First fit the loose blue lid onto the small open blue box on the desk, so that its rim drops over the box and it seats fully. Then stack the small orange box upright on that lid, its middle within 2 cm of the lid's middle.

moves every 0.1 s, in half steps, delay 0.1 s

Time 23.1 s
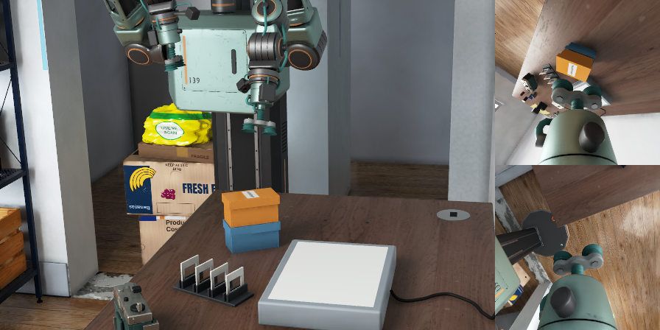C516 R457576741516599497468502405040e405507803 L504604686488590457595523522040e516503765

hold
hold
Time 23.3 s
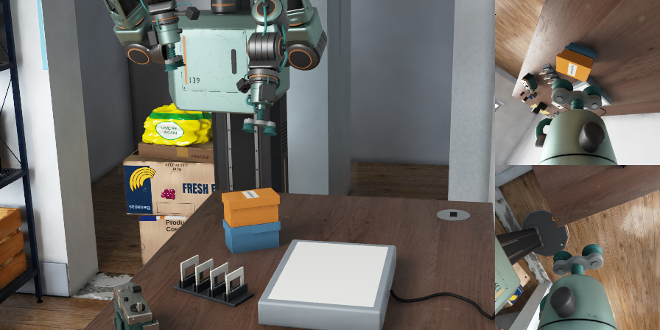C516 R457576741516599497468502405040e405507803 L504604686488590457595523522040e516503765

hold
hold
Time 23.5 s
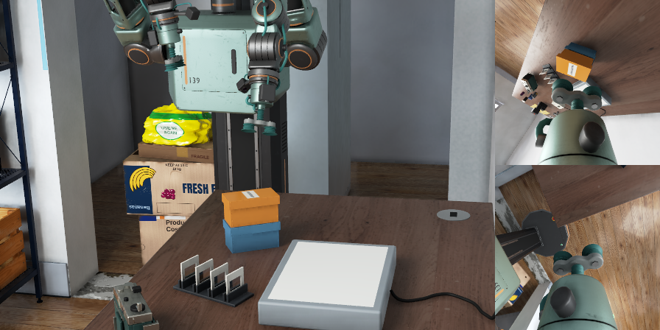C516 R457576741516599497468502405040e405507803 L504604686488590457595523522040e516503765

hold
hold
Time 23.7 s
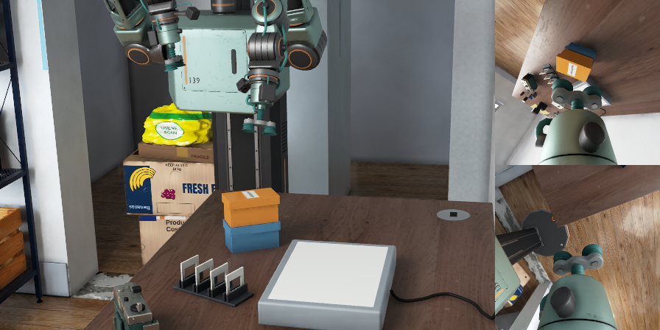C516 R457576741516599497468502405040e405507803 L504604686488590457595523522040e516503765

hold
hold
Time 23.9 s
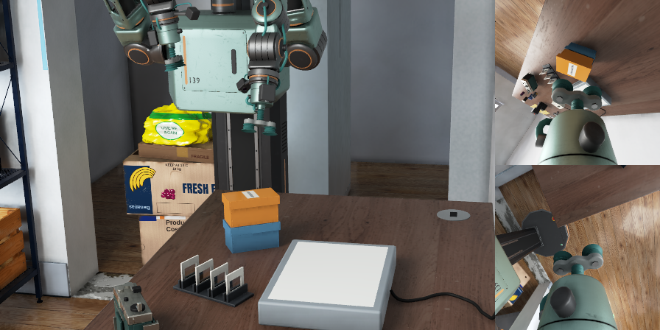C516 R457576741516599497468502405040e405507803 L504604686488590457595523522040e516503765

hold
hold
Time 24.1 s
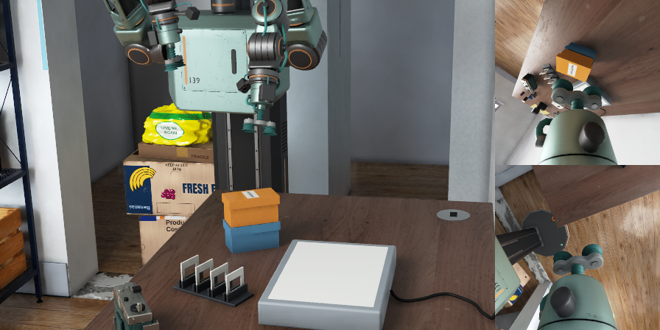C516 R457576741516599497468502405040e405507803 L504604686488590457595523522040e516503765

done
